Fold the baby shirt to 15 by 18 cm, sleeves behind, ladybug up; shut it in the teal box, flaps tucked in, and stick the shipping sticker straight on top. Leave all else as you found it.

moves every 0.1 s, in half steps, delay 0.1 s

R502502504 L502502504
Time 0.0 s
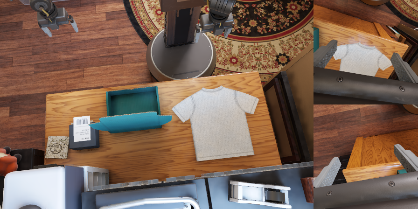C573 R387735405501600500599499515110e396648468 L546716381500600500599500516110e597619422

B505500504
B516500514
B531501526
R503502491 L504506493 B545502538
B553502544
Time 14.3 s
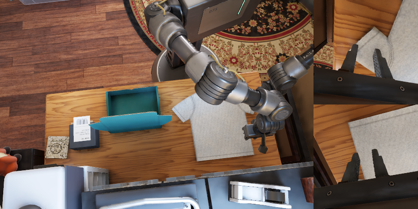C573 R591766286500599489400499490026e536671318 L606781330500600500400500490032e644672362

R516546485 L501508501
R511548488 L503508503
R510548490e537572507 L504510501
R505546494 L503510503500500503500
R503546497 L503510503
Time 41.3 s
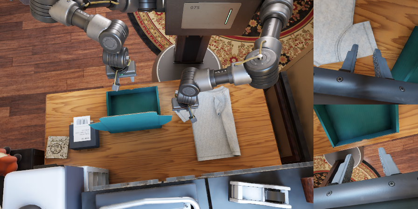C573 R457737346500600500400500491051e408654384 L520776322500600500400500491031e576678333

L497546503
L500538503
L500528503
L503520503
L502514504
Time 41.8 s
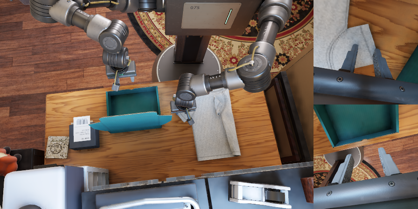C573 R457737346500600500400500491051e408654384 L519786322500600500400500491031e573686333

L502510504
L500508503
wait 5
R501500501
hold
hold
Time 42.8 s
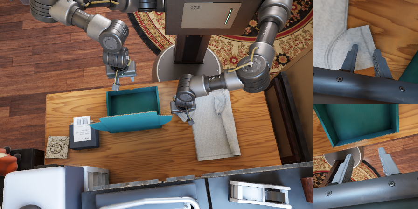C573 R457737346500600500400500491051e408654384 L519787322500600500400500491031e573688333

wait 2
L504506504
L507506504500500500496
hold
L507504504500500500490
L507504504
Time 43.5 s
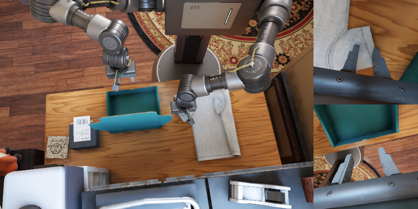C573 R457737346500600500400500491051e408654384 L519787323500600500400500491022e574688332

L507506504501500499497
L507506504
L507504504500500500497
L509504503
L507506504500498500495
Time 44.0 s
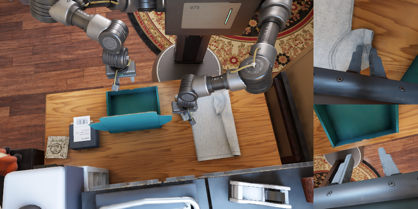C573 R457737346500600500400500491051e408654384 L520787323499600500400499491016e575688332

L507506504
L507504504500500497497
L507504504
L507506504501500499497
L507506504500500500500
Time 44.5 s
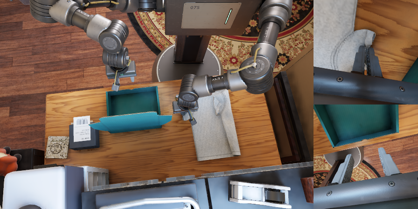C573 R457737346500600500400500491051e408654384 L521787323500600500400500490003e575687332

L507504504500500500504e501506499
Le497506500
hold
L503506503500500500497
hold
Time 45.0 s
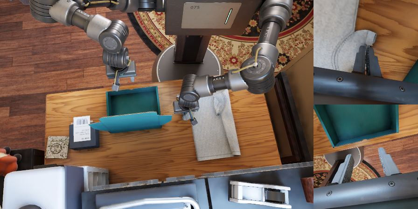C573 R457737346500600500400500491051e408654384 L522787323500600500400500490005e576687331

hold
hold
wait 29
L504490504499500501500
L507476504499500504500
L510468504499500507500
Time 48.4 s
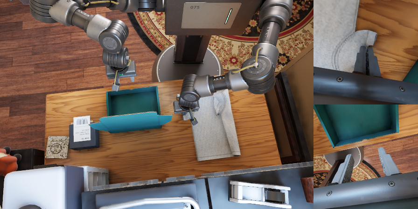C573 R457737346500600500400500491051e408654384 L522787323499600500400499490003e577686331

L513470504500500508500
L517472505500500508500
L521474504499500507500
L526476505499500507500
L529478508500500508500
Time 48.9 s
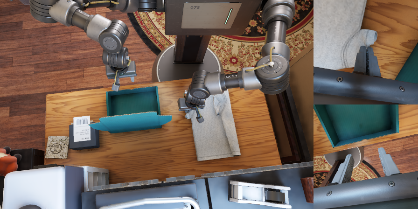C573 R457737346500600500400500491051e408654384 L526779323492600499401492491003e587681329

L533480506500500508500
L536482506500500506500e549490494
L537486507500500506500e548492496
L537488507499500507500
L538492506499500507500
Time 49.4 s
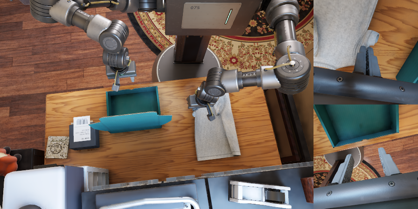C573 R457737346500600500400500491051e408654384 L534773324486599499401486491003e600677328

L540494507500500508500
L543498507500500508500
L543500507499500507500
L540504507499500507500
L537506507499500507500
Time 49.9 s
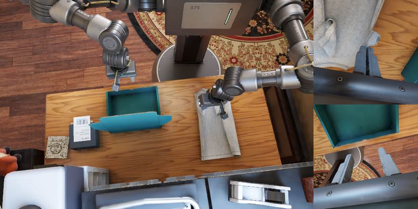C573 R457737346500600500400500491051e408654384 L545772325479598498403479491003e615677327

L536510506499500507500
L533512506499500507500
L521508506
L509504505
hold
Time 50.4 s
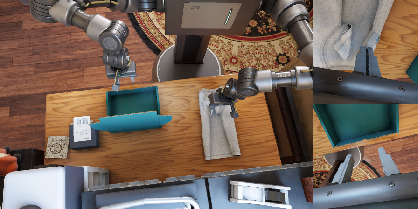C573 R457737346500600500400500491051e408654384 L553774326473596497404473491003e628680328

hold
hold
hold
hold
hold
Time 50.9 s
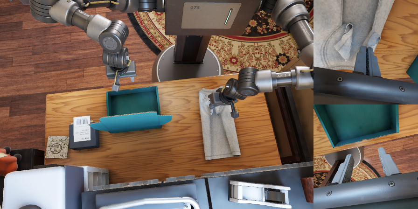C573 R457737346500600500400500491051e408654384 L553774326473596497404473491003e628680328

hold
L509510505500500503500
L519518506499500507500
R503500503 L523522508499500510500
L519520509500500508500
L514520508500500506500e527522503
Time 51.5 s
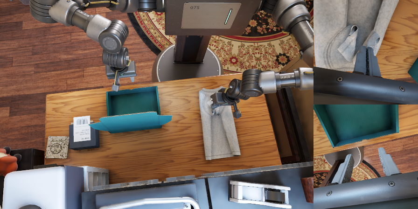C573 R457737346500600500400500491051e408654384 L556776326469595497405469491003e633683328

L512518505499500504500
L509516505499500504500
L507514507500500506500
L506514505500500506500
L503512503499500504500
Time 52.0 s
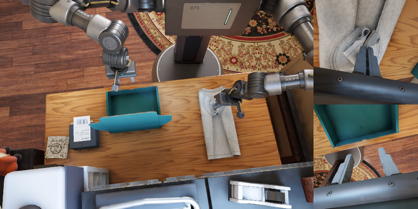C573 R457737345500600500400500491051e408654384 L559781327465594497407465491003e639688329

hold
L500504503
hold
hold
hold
hold
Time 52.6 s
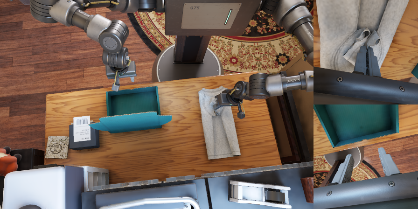C573 R457737345500600500400500491051e408654384 L560782327463593496408463491003e641690330

L503504506
L506510505
L509510505
L509508503499500501510
L507504504500500500508
L504502504500500500512
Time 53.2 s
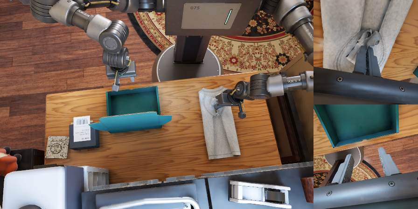C573 R457737345500600500400500491051e408654384 L561784328463593496408463491009e643691330

L503498503
L503498503500500500521
L503496503
L503494503
L504486501501500496500
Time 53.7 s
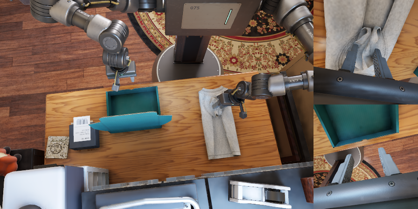C573 R457737345500600500400500491051e408654384 L562783328463593496408463491032e644691331

L506476503500500492500
L504462501500500489500
L504454501501500487500
L504456501502500489500
L504464498502498489500
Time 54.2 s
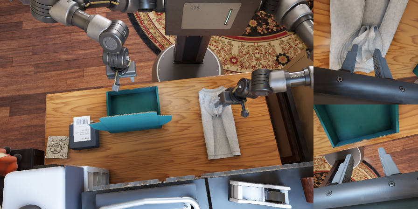C573 R457737345500600500400500491051e408654384 L563775327469595497405469491032e641682331

L504474493504484490500e479470499
L502480486505472491500
L501486476507466493500
L502488466507464493503
L501488458507464493500
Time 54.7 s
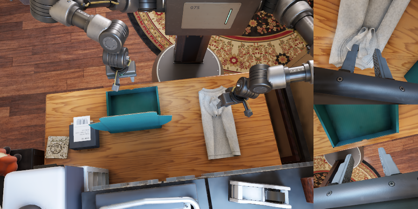C573 R457737346500600500400500491051e408654384 L564768324478597497406478474032e636674331

L501488452507464493500
L501490446505464494500
L501492443505464494500
L501494443507464493500
L501494446507464493500
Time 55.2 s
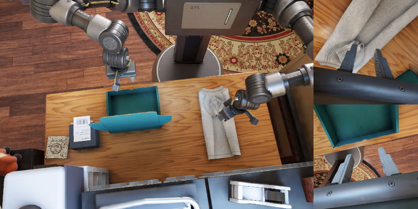C573 R457737346500600500400500491051e408654384 L565765310485599497419486444035e631672330

L501496452507464493500e454506490
L501498455505464494500
L501502458503464494500
L501508460503464494500
L503512459501466496500
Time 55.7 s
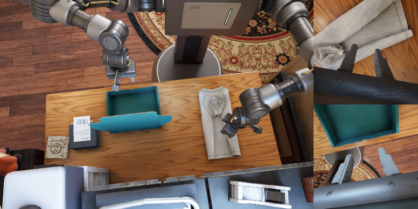C573 R457737346500600500400500491051e408654384 L565764296491600499441494420035e622673329

L503516459501466496500
L503518459501464496500
L501522460501464496500
L502524463501466496500
L503526467500466497500
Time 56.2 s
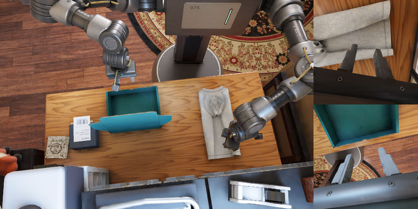C573 R457737345500600500400500491051e408654384 L565768284496600499469498405035e613679327

L503528473501466496500
L506528479501464496500
L504528487501466496500
L504526493501468496500
L503526500501480499500
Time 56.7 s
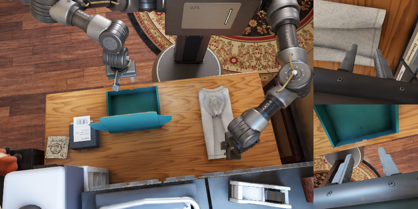C573 R457737345500600500400500491051e408654384 L566775276499600500500500400035e604686325

L504526504500492500500
L504526507
L504526507
L504528507
L504526507
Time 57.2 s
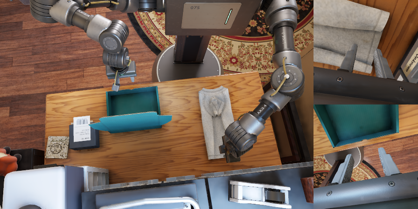C573 R457737345500600500400500491051e408654384 L566781274500600500510500400035e602692325

L503516508
hold
hold
L503508511
L503512511
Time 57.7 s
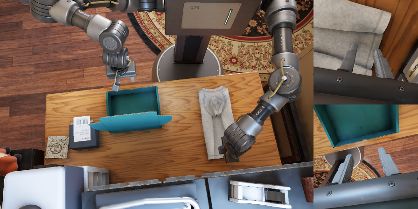C573 R457737346500600500400500491051e408654384 L566784274500600500509500400035e601694325

L503514511
L503512508
L503510508
L505508510
L505506510
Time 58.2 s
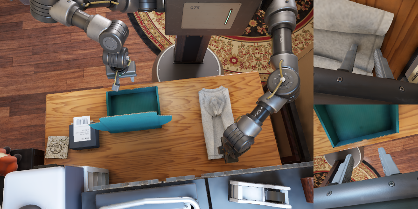C573 R457737345500600500400500491051e408654384 L566787274500600500509500400035e601696325

L505506510
L505506510
L503508511
hold
L503506514501500499494
L502506515
L502506515501500499490
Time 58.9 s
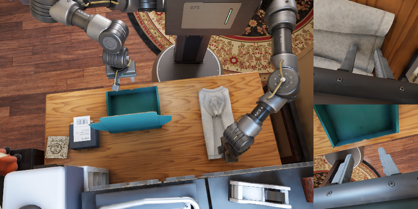C573 R457737346500600500400500491051e408654384 L566787275500600500509500400035e601696325

L503506514
L503506514501500501496
L505506515
L505506515501498499495
L503506514501498499500
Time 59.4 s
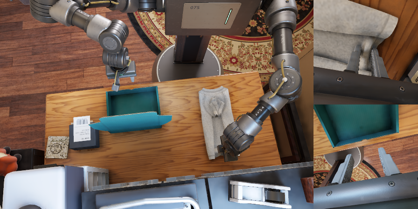C573 R457737346500600500400500491051e408654384 L565787276500600500509500400021e603696324

L502506513501500499496
L502506513
L503506514500500500497
L503506514
L503506514501500501497
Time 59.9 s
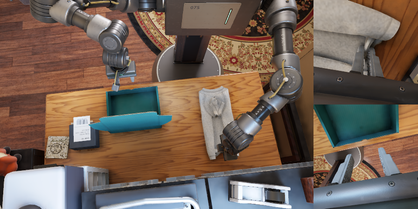C573 R457737346500600500400500491051e408654384 L565787277501600500510500400009e603696324

L502506513
L503506511501500499503
L503506511501500499495
hold
hold
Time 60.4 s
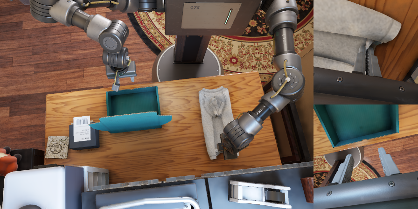C573 R457737346500600500400500491051e408654384 L565787278500600500509500400004e604695324

hold
hold
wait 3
L505486510497500500500e487494502
L505466513494500500500
L503454514493500499500
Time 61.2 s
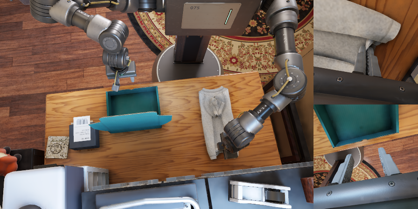C573 R457737345500600500400500491051e408654384 L566785278500600498509498400003e605694324

L501454517493500499500
L502458521493498499500
L499460524493498499500
L500462530493500499500
L498462534493502499500e503470506
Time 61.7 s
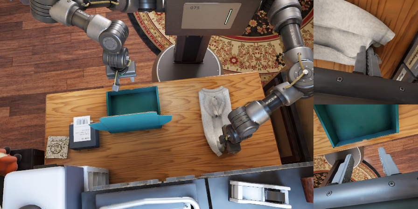C573 R457737345500600500400500491051e408654384 L565773282501600491510491401003e612685325

L498466537493500499500e499462507
L496468540493500499500e499468507
L496470543493500499500
L496474545493500499500
L496476548494500500500e502476507
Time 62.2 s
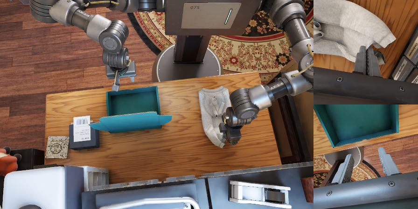C573 R457737346500600500400500491051e408654384 L564764291502599484509484402003e616675328

L497478550493500499500e493466510
L496482551493500499500e493476507
L495486553493500499500e494490503
L496490554493500499500e496494502
L496492554493500499500e490494502
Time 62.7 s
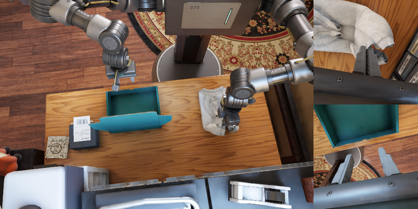C573 R457737346500600500400500491051e408654384 L563759304502597478509478403003e617666330

L495496555493500499500e489496500
L493500557493500499500e483496501
L495504555493500499500e475490504
L495504550493500499500e472482507
L497504533e483490503
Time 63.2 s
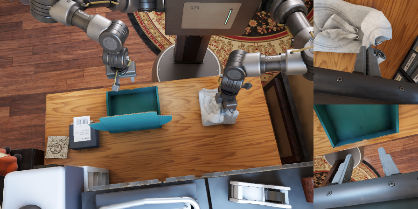C573 R457737345500600500400500491051e408654384 L562759317503596471509471405003e612662332

L499502516
hold
hold
hold
hold
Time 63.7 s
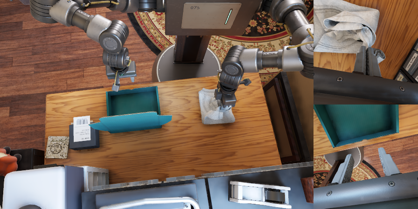C573 R457737345500600500400500491051e408654384 L562759320503595470509470405003e609659333

hold
hold
hold
hold
hold
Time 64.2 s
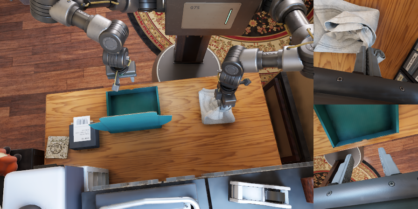C573 R457737345500600500400500491051e408654384 L562759320503595470509470405003e609659333

hold
L499502507497500500500
L498506523494500500500
L496512540493500499500
L496516548493500499500
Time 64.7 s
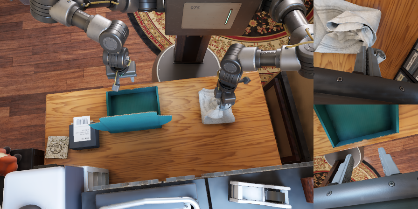C573 R457737345500600500400500491051e408654384 L562760322503595468509468406003e608659333

L496518548493500499500
L494522544493500499500
L494526541493500499500e455508502
L497528538e458502507
L498526534e472508501
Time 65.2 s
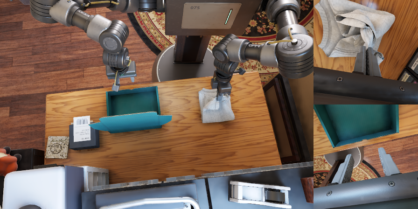C573 R457737345500600500400500491051e408654384 L561765333504593463509462408003e594660335

L498516523
hold
hold
hold
hold
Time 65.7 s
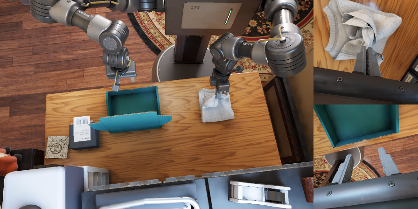C573 R457737345500600500400500491051e408654384 L560768336504593463509462408003e587660336

L500502506
hold
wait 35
L499512507
L498524511
L496530513
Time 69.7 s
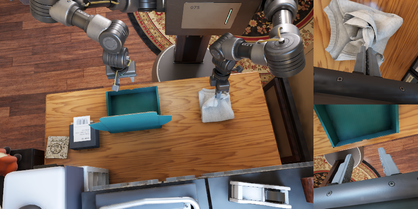C573 R457737346500600500400500491051e408654384 L560770337504593463509463408003e587661336

L498528511
L499526510
L499522510
L499522510
L499520510
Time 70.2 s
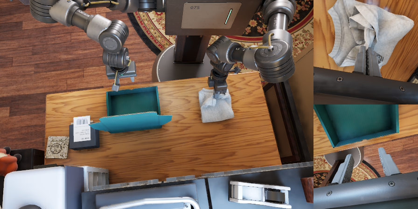C573 R457737345500600500400500491051e408654384 L560776339504593463508463408003e582668334

L497518509
L499516510
hold
hold
hold
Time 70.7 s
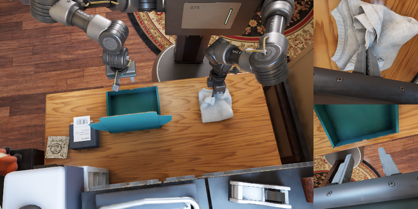C573 R457737345500600500400500491051e408654384 L560780340504593463509462408003e580672334

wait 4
L499502510500500500510
L498502514500500500517
L498500517
L499500516499500501527
hold
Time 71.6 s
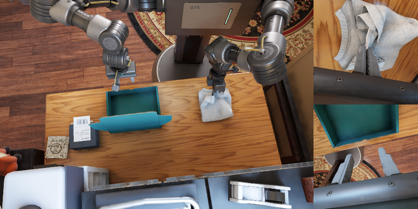C573 R457737345500600500400500491051e408654384 L559780341504593463509463408003e578672334

L500500508500500500500
L500492508504500498500
L500480508507500501500
L499466507509500503500
L500456506510500501500
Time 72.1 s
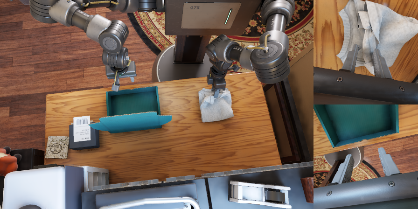C573 R457737345500600500400500491051e408654384 L559777343503594466509466406030e580670334

L500450506510500501500
L499454507510500501505e564460502
L497460503510500501500e564470499
L496466496513500501511
L495470487513498501500
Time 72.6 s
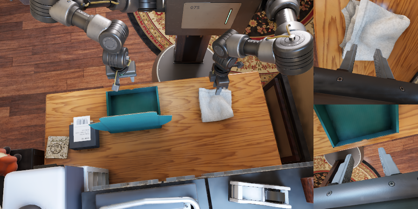C573 R457737346500600500400500491051e408654384 L559765343502597475509474404041e592658336

L495474482513498501505
L493476475513500501500
L493478472511500502500
L495486482507500501500
hold
